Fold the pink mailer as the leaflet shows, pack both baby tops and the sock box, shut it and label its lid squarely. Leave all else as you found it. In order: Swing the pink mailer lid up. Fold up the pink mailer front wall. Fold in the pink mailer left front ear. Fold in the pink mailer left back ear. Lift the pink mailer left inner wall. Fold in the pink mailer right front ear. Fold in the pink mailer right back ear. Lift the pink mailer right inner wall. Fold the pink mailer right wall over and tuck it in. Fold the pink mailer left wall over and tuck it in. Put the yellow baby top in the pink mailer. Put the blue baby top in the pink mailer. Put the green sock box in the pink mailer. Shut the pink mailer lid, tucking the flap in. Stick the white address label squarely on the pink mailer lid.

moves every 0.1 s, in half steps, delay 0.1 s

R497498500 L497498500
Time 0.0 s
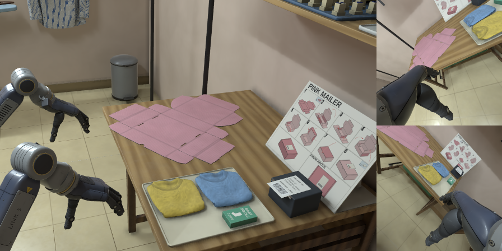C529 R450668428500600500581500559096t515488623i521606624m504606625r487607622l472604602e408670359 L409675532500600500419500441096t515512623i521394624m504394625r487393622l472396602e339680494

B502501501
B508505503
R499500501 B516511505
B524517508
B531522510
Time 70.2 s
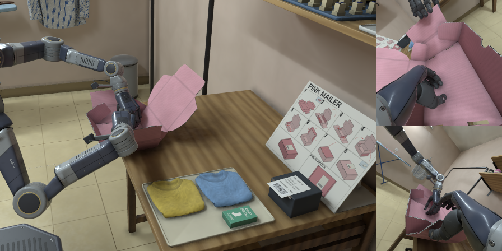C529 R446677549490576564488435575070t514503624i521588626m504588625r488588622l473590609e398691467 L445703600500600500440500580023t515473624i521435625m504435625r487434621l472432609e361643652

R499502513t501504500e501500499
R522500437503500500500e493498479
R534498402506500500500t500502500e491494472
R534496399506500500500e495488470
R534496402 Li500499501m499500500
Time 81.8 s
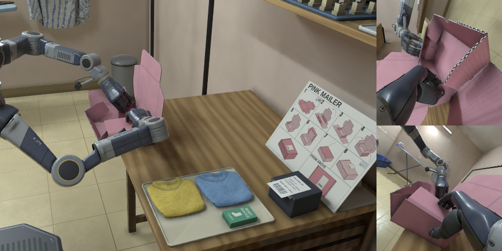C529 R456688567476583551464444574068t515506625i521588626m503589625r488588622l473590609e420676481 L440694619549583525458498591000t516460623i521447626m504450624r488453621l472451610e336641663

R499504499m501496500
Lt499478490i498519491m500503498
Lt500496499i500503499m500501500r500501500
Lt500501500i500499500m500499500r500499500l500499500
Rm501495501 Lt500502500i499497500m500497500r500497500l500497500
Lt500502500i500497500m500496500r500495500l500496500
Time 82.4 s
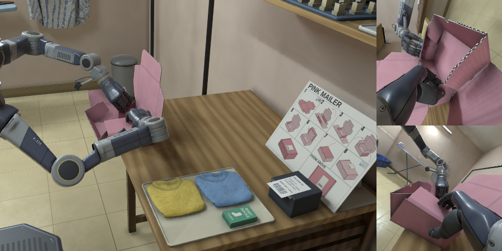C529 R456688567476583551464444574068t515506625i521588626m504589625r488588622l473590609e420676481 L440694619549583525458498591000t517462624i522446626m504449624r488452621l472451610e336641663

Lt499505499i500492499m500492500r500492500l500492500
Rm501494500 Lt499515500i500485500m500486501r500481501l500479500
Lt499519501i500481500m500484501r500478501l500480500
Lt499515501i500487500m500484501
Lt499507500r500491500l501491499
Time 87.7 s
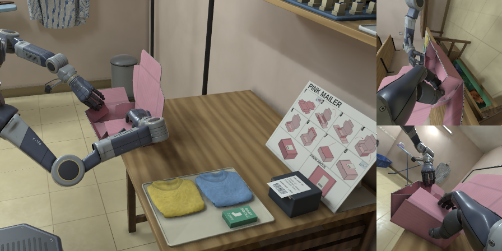C529 R456688567476583551464444574067t515506625i521588626m504587625r488588622l473590609e420676481 L415690613561574528458500591000t516460624i521448625m506449625r487450622l472451609e309641664

Rm500499500 L509502503495498514500
L519504510488498527500
L524506510485500530500e552466506
L523508508485500530500e555488501
Rm501500500 L520508508486500531500e554500499
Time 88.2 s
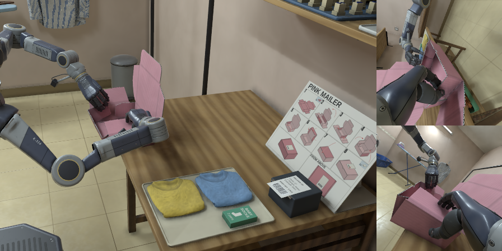C529 R456688567476583551464444575067t515506625i521588626m504587625r488588622l473590609e420676481 L417691614548585522458500591000t516460624i520448625m506449625r488451622l472451609e317635665

L518510507486500531500
L518512507485498530500
Rm500499500 L516512507486498529500
L510508504492500517500
hold
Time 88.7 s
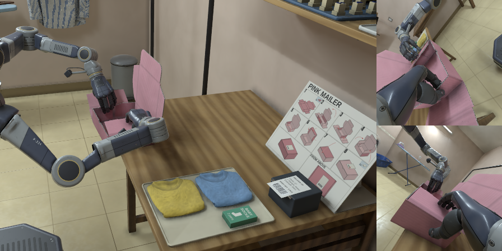C529 R456688567476583551464444575067t515506625i521588626m504588625r488588622l473590609e420677481 L422694616520598508458501591000t516460624i520448625m506449625r488451621l472451609e331637664

hold
hold
R485504507489500495500
R473506513477500489500e504488490 L500504500
R478508509474500489500m500500501
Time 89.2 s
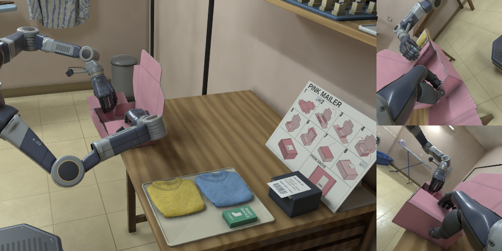C529 R454689568478586546463449578067t515506625i521588626m504588625r488588622l473590609e420677481 L422694616519598508458501591000t516460624i520448625m506449625r488451621l472451609e332637664

R487508502474500489500
R492510500473500488500
R494510500473500488500
R496512499474500489500
R497510497477500489500
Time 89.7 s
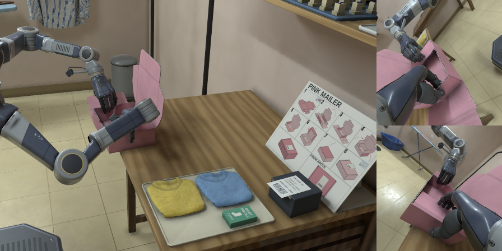C529 R452692568489597523459474587067t515506625i521588626m504589626r488588622l473590609e423671480 L422694616519598508458501591000t516460624i520448625m506449625r488451621l472451609e332637664

R497506497486500492500
hold
Rm501498500
Lt504461477m499513493
R500504497497500500500
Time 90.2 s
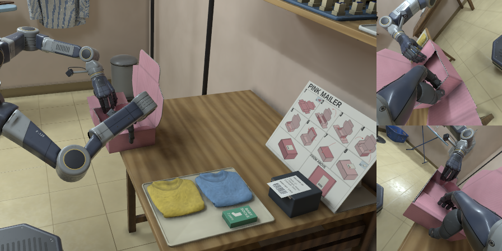C529 R452693568494599515458484589067t515506625i521588626m504589626r488588622l473590609e424669480 L422694616519598508458501591000t516460624i520448625m506449625r488451621l472451609e332637664

R504516493487500496500 Lm500511494r501506497
R508528489479498490500m500498499 Lm502508496
R515536490479498490500e511480508
R520538494484500493500 Lm500511494
R514526494
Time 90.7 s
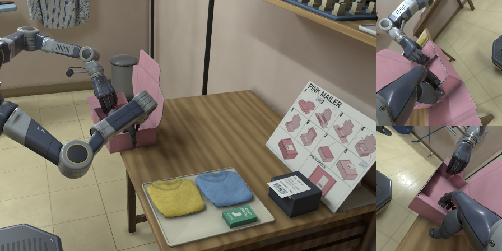C529 R454699565499600501457498590067t515506625i521588625m504587625r488588622l473590609e426666482 L422694616519598508458501591000t515460624i520448625m503449625r487451621l472451609e332637664

Lm502509496
Lm503507497
R500500500m499499501
Rt501506500i500501500m500501501r500492500l498498500 Lm502510495
Rt503521500r499486500l496491502
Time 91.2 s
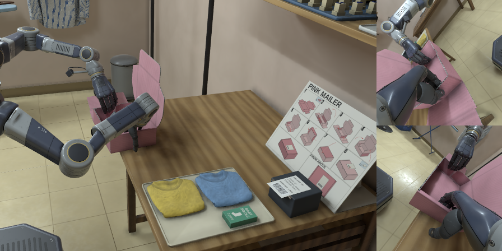C529 R456701565500600500457500590067t515506625i521588625m504588625r488588622l473590609e426666482 L422694616519598508458501591000t515460624i520448625m504449625r487451621l472451609e332637664

Rt503527500i500499500r498490500l497490502 Lm501511494
Rt503525499i500484500m500487500r500488499l500490501 Lm500512493
Rt502519498i502491502m499491503r499489501l502493500
Ri501482498m499483496r499483497l502494500
Rt501515496i501482497m500483495r499483496l502495499
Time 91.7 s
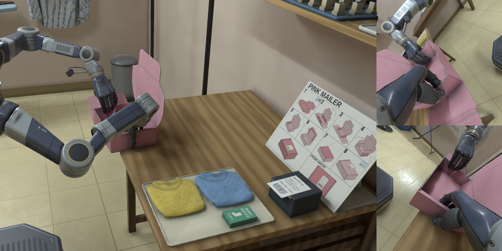C529 R456702565500600499457500590028t518536625i522579627m504579627r486576623l471576610e426666483 L422694616519598508458501591000t515460624i520448625m506449625r487451621l472451609e332637664

Rt502522493i500482497m500483495r500483496l501495499
Rt502527490i500483496m501484494r501484495
Rt501531488i499483495m501484493r503484494
Rt500531487m501484492
Rt499529487m501485492r502490496l501500500
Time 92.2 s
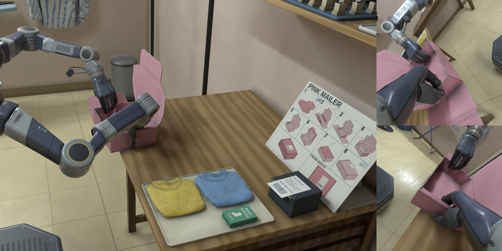C529 R456702564500600499457501590004t518542624i523561623m504561621r485562619l472570609e426665483 L422694616519598508458501591000t515460624i520448625m506449625r487451621l472451609e332637664

hold
Rt498506498i497503501m500507504r502504502l501495500
Rt501522490i497495499m500503503r503502502
Rt503535480i498487496m500498501r502499501
Rt506538476i499481493m500493498r501495499
Rt506537477i499480492m500492497r501493498l500498500
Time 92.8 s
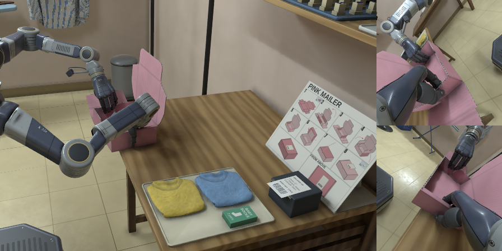C529 R456702565500600499457501590005t516544623i521563624m505564623r487565621l473566609e426665482 L422694616519598508458501591000t515460624i520448625m506449625r487451621l472451609e332637664

Rt506536478m500492497l500497499
Rr500493498l500497499
hold
Rt506537477
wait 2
Lt501479491i500511495m499507496r501504498
Lt500499500i500501500m500501500r500501500
Lt500501500i499498500m501498500r500498500l500498500
Lt500502500i500497500m501497500r500497500l500497500
Rt507536477r501493497l499499500 Lt500502500i500496500m501496500r500495500l499496500
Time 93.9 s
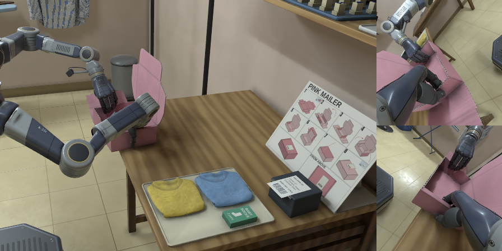C529 R456702565500600499457501590004t516544623i521562624m504563623r487563621l472564609e426665483 L422694616519598508458501591000t515463625i521448625m505449625r487450622l472451609e332637664

Lt500507499i500492500m500491500r500490500l500489500
Lt500516499i500484500m499487499r500480500l500483500
Rt506535479r500495498l501499500 Lt500518500i500481500m499482500r500485500l500479501
Lt500511500m499485500r500489500l500486501
Lr500493500l501490500
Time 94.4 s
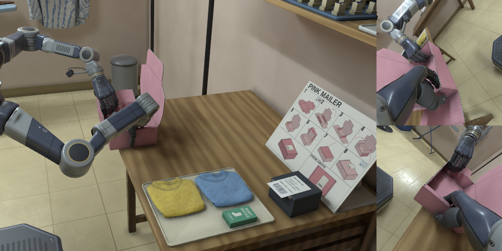C529 R456702565500600500457500590003t518545623i521564624m504563623r487562620l472563609e426666483 L422695616519598508458501591031t515478624i521431625m505433625r487431621l472432610e332637664

Lt500501500m499497500l501495499
hold
hold
hold
Le501512499
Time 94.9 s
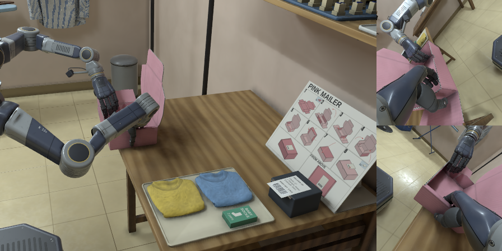C529 R456702565499600500457500590003t518545623i521564624m504563623r487562620l473562609e426666483 L422695616519598508458501591043t515482624i521424625m504424625r487424622l473422609e332637664

Le501538496
Rt505533480i499478491m500493498 Le498558493
Le500566489
Le504566484
L500498497e507564482
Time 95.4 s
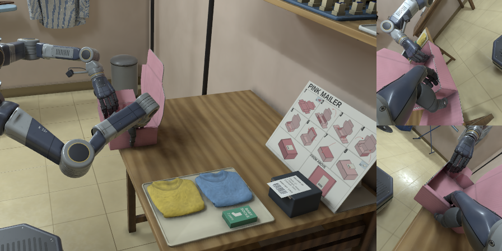C529 R456702565499600500457500590003t518545623i521564624m504563624r487562620l473562609e426666483 L422695617519598508458501591043t515482624i521424625m504424625r487424622l473422609e331648663

L499482496e510534487
L499462496
L500452497
L500452494
L500458480497490503500
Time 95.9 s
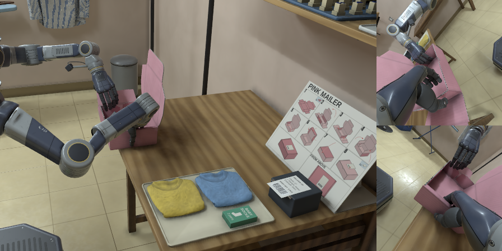C529 R456702565500600500457500590003t518545623i521564624m504563624r487561620l473562609e426665483 L422687616519598508458501591043t515482624i521424625m504424625r487424622l473422609e333654661

L498468465492476506500
L498474456487470507500e504484504
Rt504533481 L498476453486468506500
L498478453487466507500
L496478452486466509500
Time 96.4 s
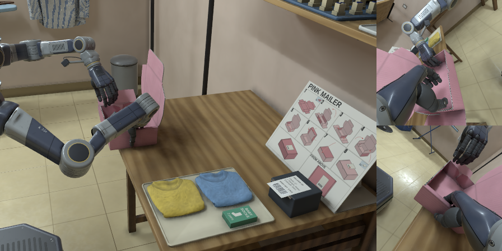C529 R456702565499600500457500590003t517545623i520564624m504563624r487561620l473562609e426666483 L422679606512599502437506578043t515482624i521424625m504424625r487424622l473422609e335649662

L496480452487466507500
L499482452489466506500
L505490449492464503500e528476497
L510502446496464501500e544472489
L515508445499464501500
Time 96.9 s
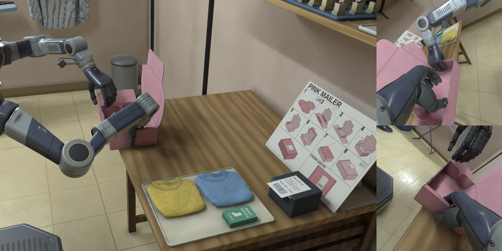C529 R456702565500600500457500590003t517545623i520564624m504563624r487561620l473562609e426666483 L423675592508600496415509552043t515482624i521424625m504424625r487424622l473422609e341644661

L518508445500462500500
L516508446500462500500
L515508445500462500500
Rt504532481 L515506445500462497500
L516506446501464499500e578492442
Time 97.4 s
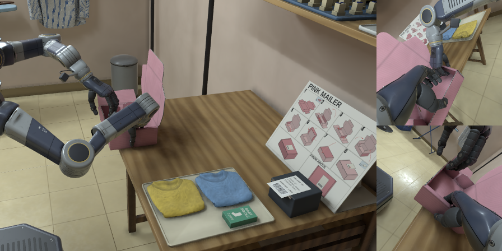C529 R456702565500600500457500590003t517545623i520564624m504563624r487561620l473562609e426666483 L428678577508600498402508519043t515482624i521424625m504424625r487424622l473422609e359639654

L516508446500464500500e575490437
L516508446500462500500e574490427
L516508446500462500500e568496421
L516508446500464500500e561498417
L508506463500476500500
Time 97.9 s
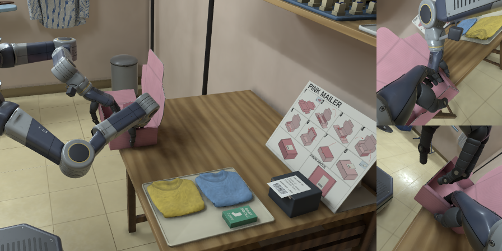C529 R456702565500600500457500590003t517545623i520564624m504563624r487561620l473562609e426666483 L433680562508600501402508484043t515482624i521424625m504424625r487424622l473422609e379637636

L501500487
Rt503531482
hold
hold
hold
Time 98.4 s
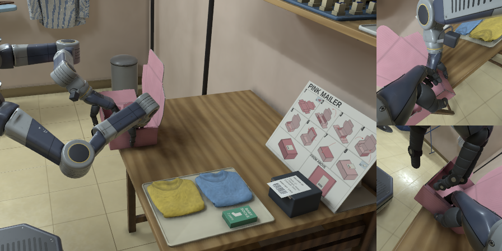C529 R456702565500600500457500590003t517545623i520563624m504563624r487561620l473562609e426666482 L434680559508600502403508477043t515482624i521424625m504424625r487424622l473422609e384637629

L500508508501506499500
L500516517501512499500
L500518520500516500500
L500516517500516500500
L500516511
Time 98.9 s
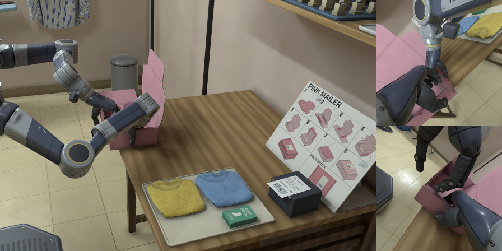C529 R456702565500600500457500590003t517545623i520563624m504563624r487561620l473562609e426666482 L435684563509600502401509486043t515482624i521424625m504424625r487424622l473422609e381639633

L499520504499502499500
L497522500
L496524501
Rt503531483r500498499 L496526501
Li501495502
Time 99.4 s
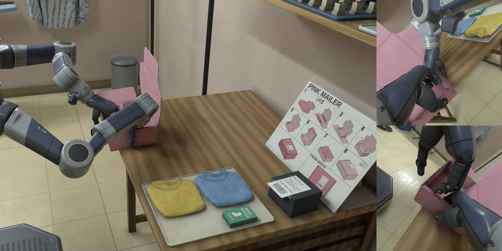C529 R456702565500600500457500590003t517545623i520563624m504563623r487561620l473562609e426666482 L435686563512599501401512489041t515482624i520428624m504424625r487424622l473422609e379641635

hold
Li501493503
hold
Rt501518492i500487496m500496499r500499500 Li501492502
R500498500500500500500t500502500i500499500m500499500r500499500 Li501491502
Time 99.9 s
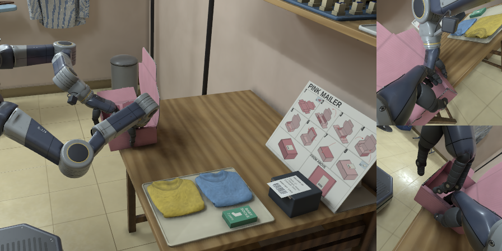C529 R456702565500600500457500590003t517545624i520563624m504563624r487561620l473562609e426666483 L435686563513599500401513489041t515483624i521428625m504424625r487424622l473422609e379642636

Rt500499500i500501500m500501500r500501500l500502500 L497526503i501491502
Rt500499500i500501500m500501500r500501500l500501500 Li501491502
L496528501
Rl500499500 L497528500
R500500500t501502499r500498500
